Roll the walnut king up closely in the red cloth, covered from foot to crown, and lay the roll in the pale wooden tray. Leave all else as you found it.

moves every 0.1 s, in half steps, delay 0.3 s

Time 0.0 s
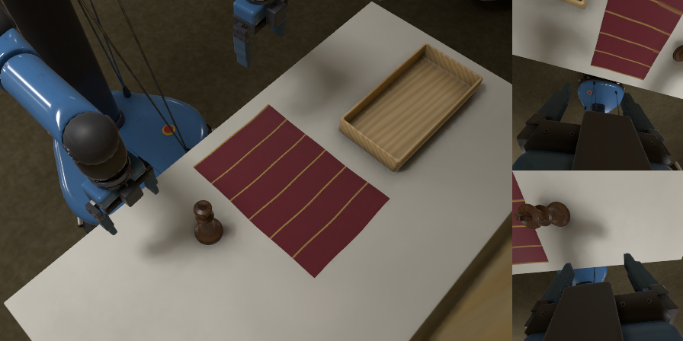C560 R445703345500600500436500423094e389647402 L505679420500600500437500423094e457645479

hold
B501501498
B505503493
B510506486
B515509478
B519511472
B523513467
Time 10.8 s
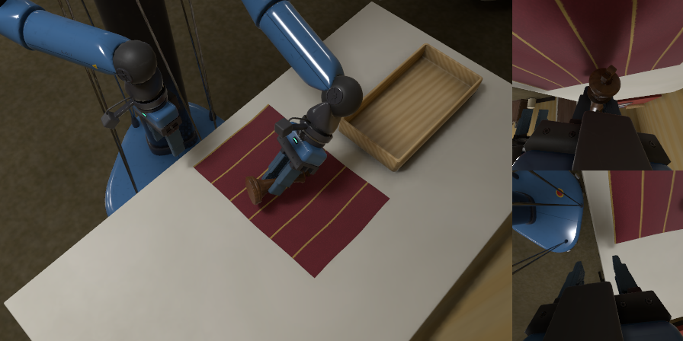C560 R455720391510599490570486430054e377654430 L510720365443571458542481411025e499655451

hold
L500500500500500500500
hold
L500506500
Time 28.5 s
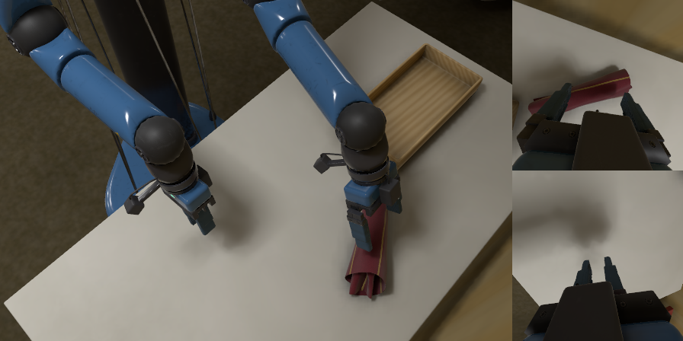C560 R477714342518596481568474431026e408652407 L559711337525590463431490429094e508648429

L486498500512574490500
L486496500514572490500
L488498500514568492500
L492498500512556494500
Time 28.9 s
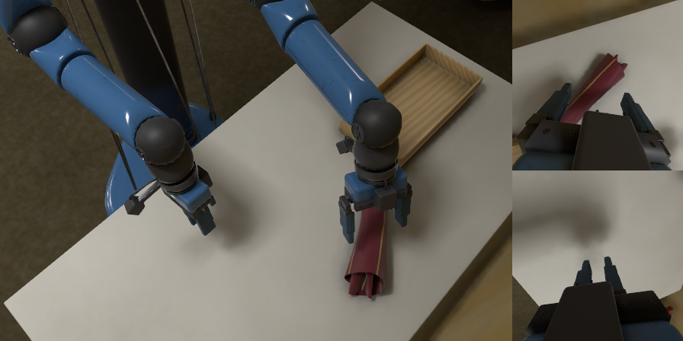C560 R477714341518597481568474431026e408652407 L557710336510592463403501476094e511647427

L494498502508542494500
L496498502504522496500
hold
hold
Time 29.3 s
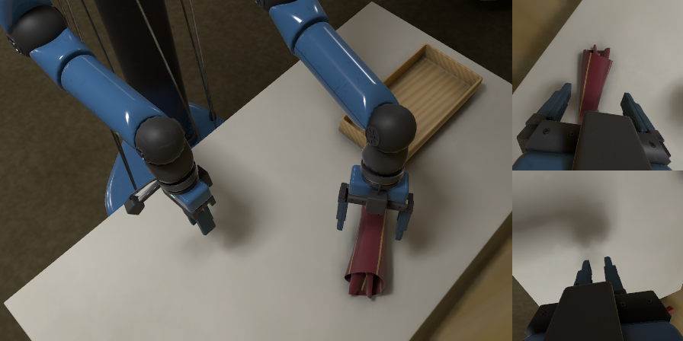C560 R477714341518597481568474431026e408652407 L554710336499595470404507526094e514644423

L512520496500496500500
L522546492500492500500
L518564492500492500500
L508572496
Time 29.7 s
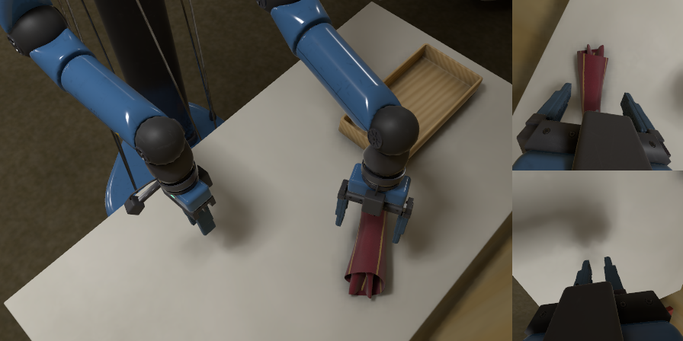C560 R477714341518597481568474431026e408652407 L553710337498596471407509536094e515643422

L502562500
L500544500
L500520500
L498504502
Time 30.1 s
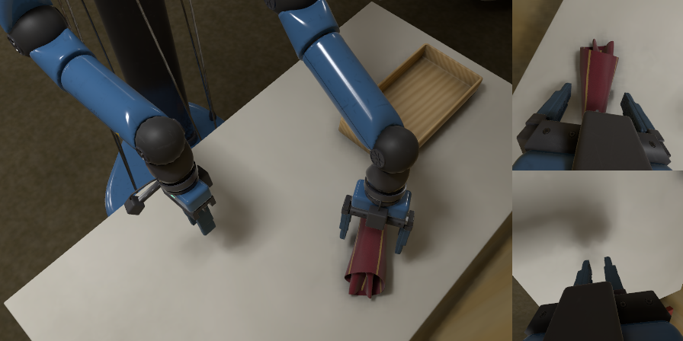C560 R477714341518597481568474431026e408652407 L557723335499596472406508532094e519639416

hold
L500500500
hold
hold
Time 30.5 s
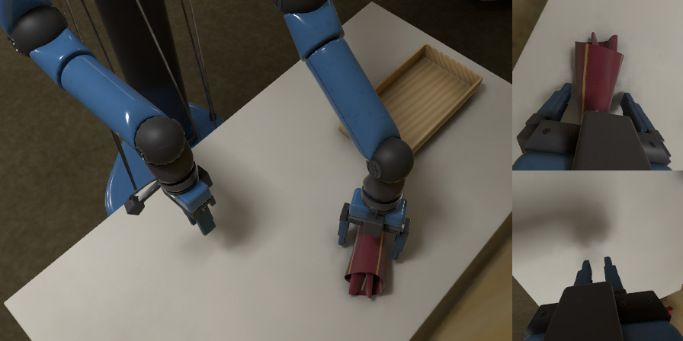C560 R477714341518597481568474431026e408652407 L557729335499596471406509532094e521636413

L500500500500500500460
L500500500500500500460
L500498500500500500460
hold
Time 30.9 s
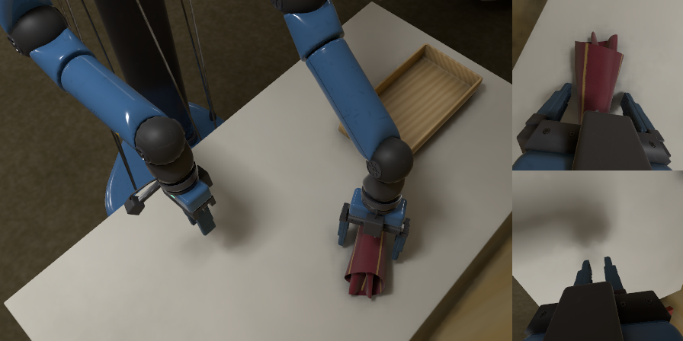C560 R477714341518597481568474431026e408652407 L557729335499596471406509532094e521636413

L498500502500500500460
L498500502500500500460
L500500500500500500460
L500498500500500500490
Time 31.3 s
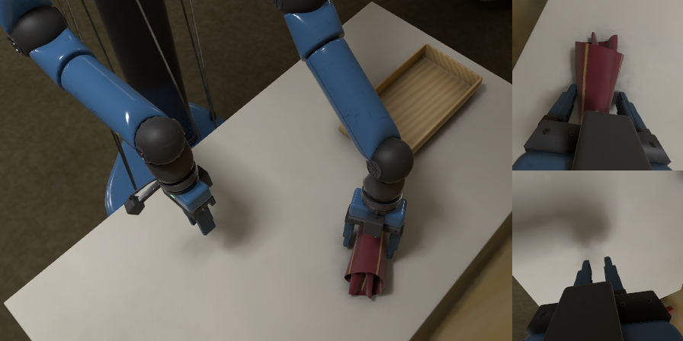C560 R477714341518597481568474431026e408652407 L557729335499596471406509532067e521636412

L500498500500500500490
L500500500500500500490
L502496500500500500490
L504476506500500500490
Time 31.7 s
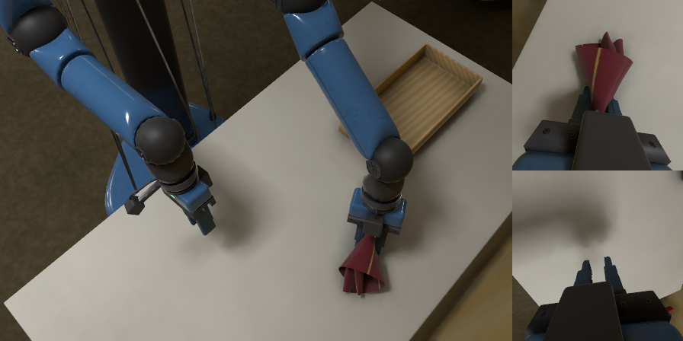C560 R477714341518597481568474431026e408652407 L557729335499596472406509532027e521636413

L508454514500500500490
L512436522498500500490
L514426528500500500490
L520426538500502500490
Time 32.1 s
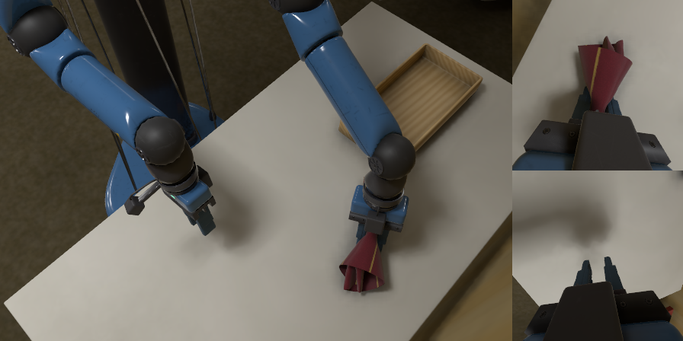C560 R477714341518597481568474431026e408652407 L558726336499596472406508532027e520637414

L528432548500506500500
L538454566500510500500
L546478582500514500500
L552492592500518502500
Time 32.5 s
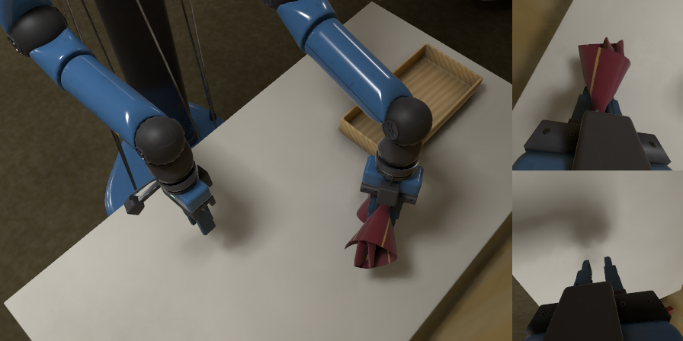C560 R477714341518597481568474431026e408652407 L562710343499596471406509533027e517644424

L554498594500518500500
L552500594500518500500
L550500594502518500500
L552498594502518500500
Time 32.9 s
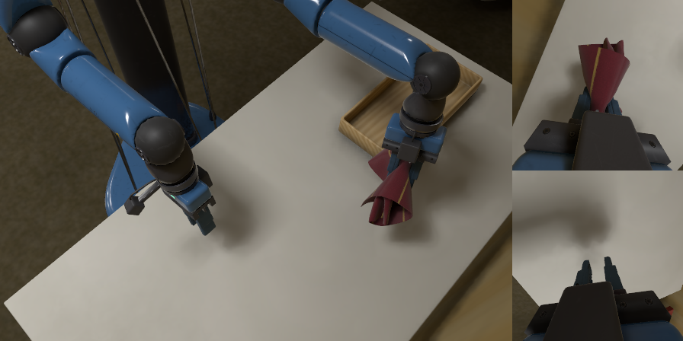C560 R477714341518597481568474431026e408652407 L572705361495596471410509543027e518647434

L552500594500520500500
L552500594500520500500
L552498592500518500500
L552498590502516500500
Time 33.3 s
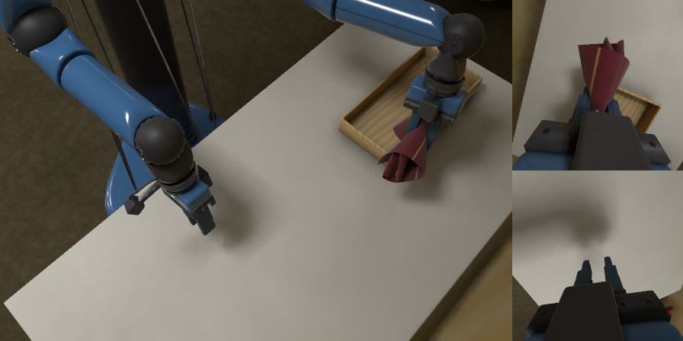C560 R477714341518597481568474431026e408652407 L584705383491596472417509556027e521648441

L546500584502516500500
L536498566500514498500
L524498544500510498500
L512498522
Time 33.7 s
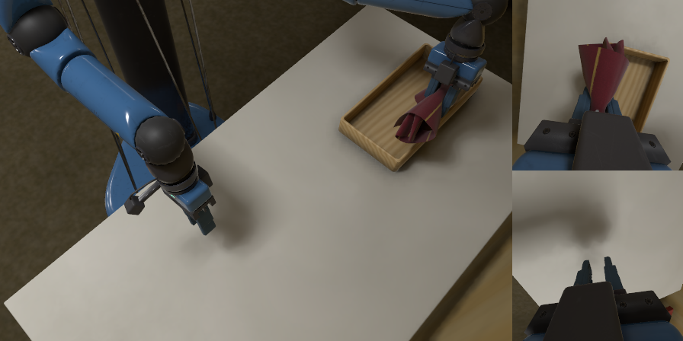C560 R477714342518597481568474431026e408652407 L596705403487596474426508567027e528647446

hold
hold
hold
hold
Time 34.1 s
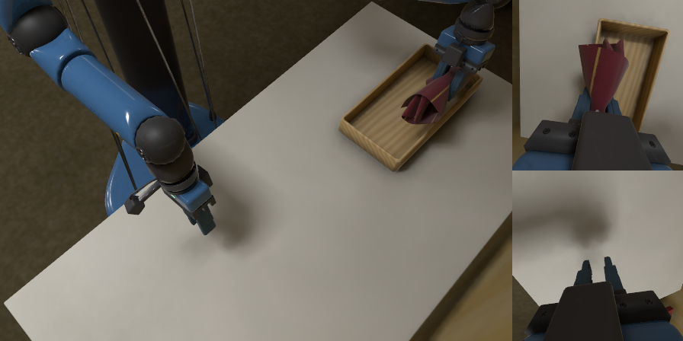C560 R477714342518597481568474431026e408652407 L600705411486596474430509571027e532645449

hold
L498502502
L492520506
L486538510
L480548514
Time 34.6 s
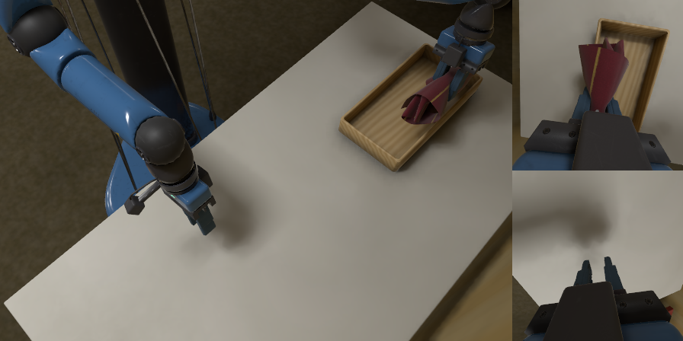C560 R477714341518597481568474431026e408652407 L600705411486596475430509571027e532645449

L478552518
L474548518
L472542516
L472536514
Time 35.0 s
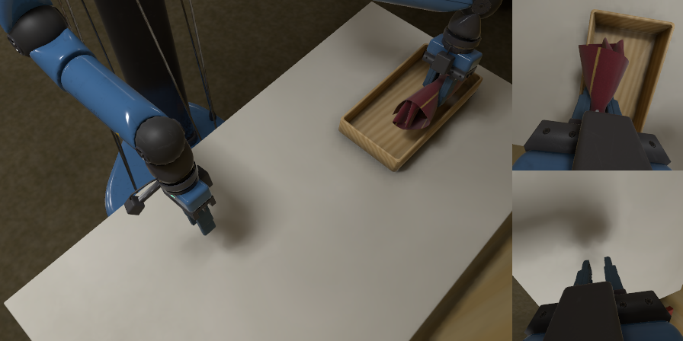C560 R477714341518597481568474431026e408652407 L597714414486596475430509571027e529647450

L474530512
L480526508502500502500
L486520504
L492510502500500500500
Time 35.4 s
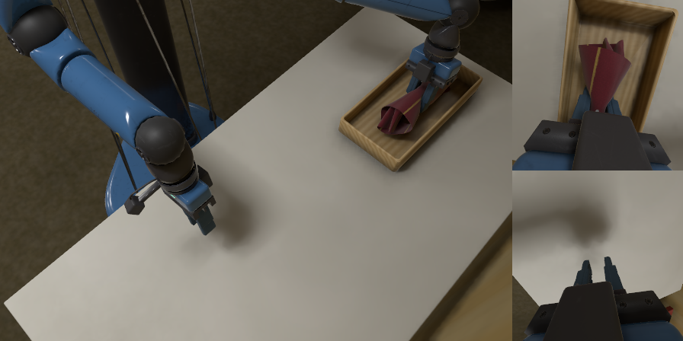C560 R477714341518597481568474431026e408652407 L591724417486596474430509571027e524649452

hold
L500500500
L500500500
hold
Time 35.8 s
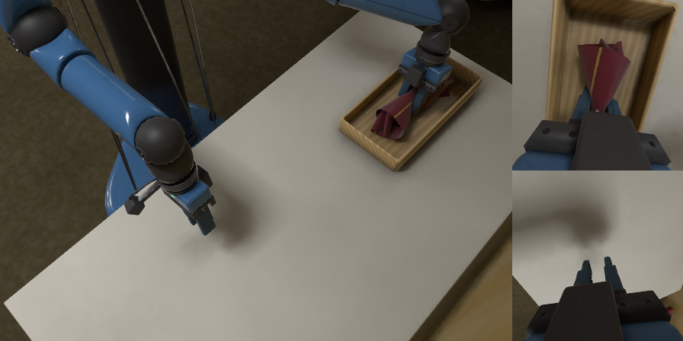C560 R477714341518597481568474431026e408652407 L588727418486596475430508571027e522650453

L500500500500500500539
hold
hold
hold
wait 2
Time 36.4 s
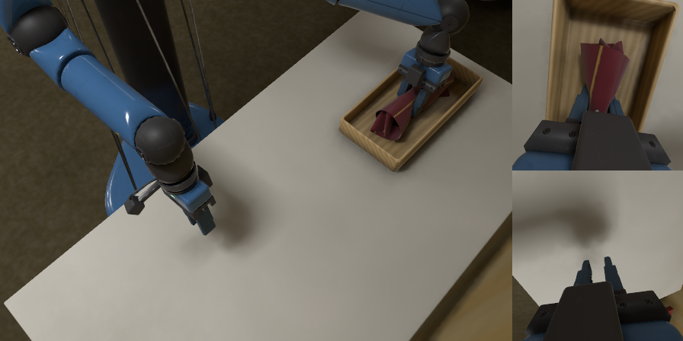C560 R477714341518597481568474431026e408652407 L588727418486596475430508571040e522650453

L500496500
L500478500
L500456500
L498440502
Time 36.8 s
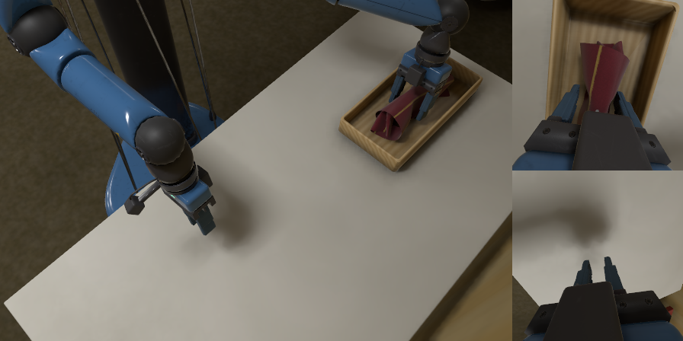C560 R477714341518597481568474431026e408652407 L588727418486596475430508571066e522650453

L496428502
L486422506498500494500
L472420510494500488500
L458424514492500482500
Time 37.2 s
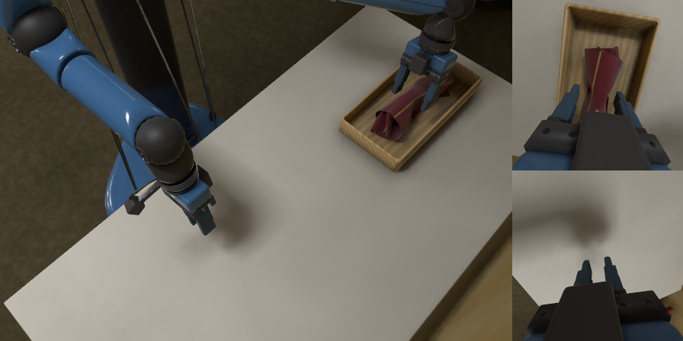C560 R477714341518597481568474431026e408652407 L588717418486596475430508571066e520651453

L450430518492500480500
L456444516492500482500
L470462512494500488500
L486482506498500494500
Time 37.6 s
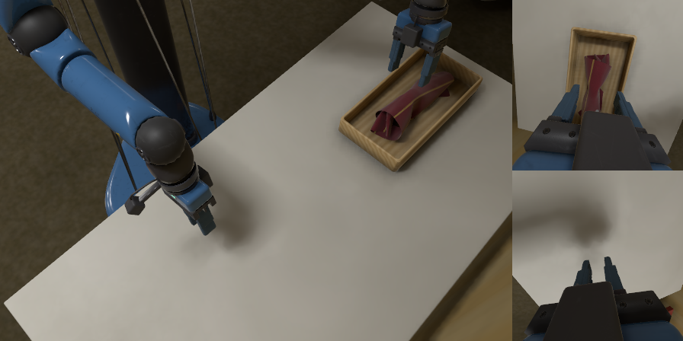C560 R477714341518597481568474431026e408652407 L581699421497596471432519570066e509654457

L496494502
L500500500
hold
hold
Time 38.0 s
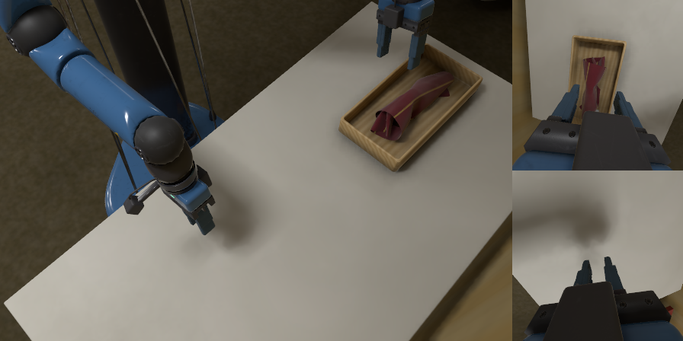C560 R477714342518596481568474431026e408652407 L576692423505595468433527570066e498655460

hold
hold
hold
hold
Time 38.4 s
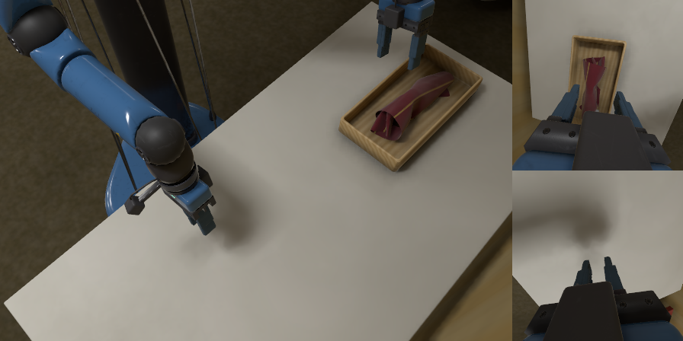C560 R477714341518597481568474431026e408652407 L576692423505595468433527570066e497655460

hold
hold
hold
hold
hold
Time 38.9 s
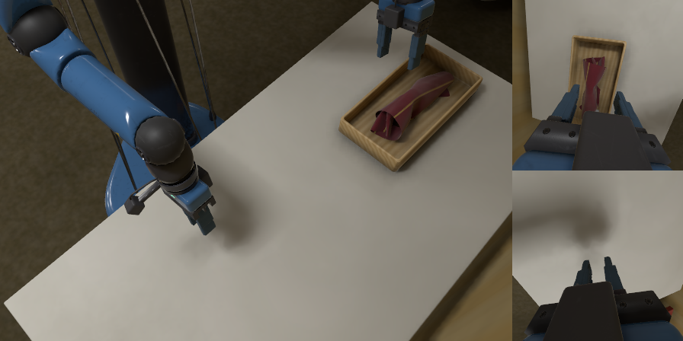C560 R477714341518597481568474431026e408652407 L576692423504595468433527570066e497655460

hold
hold
hold
hold
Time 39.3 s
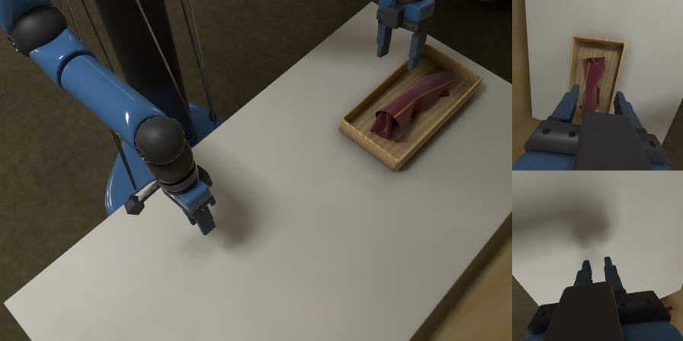C560 R477714341518597481568474431026e408652407 L576692423505595468433527570066e497655460

hold
hold
hold
hold
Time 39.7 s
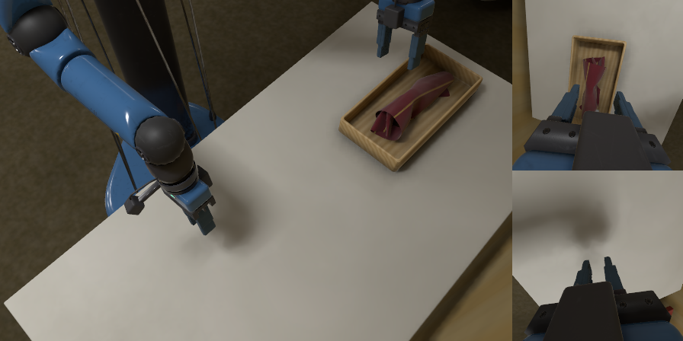C560 R477714341518597481568474431026e408652407 L576692423505595468433527570066e497655460

done
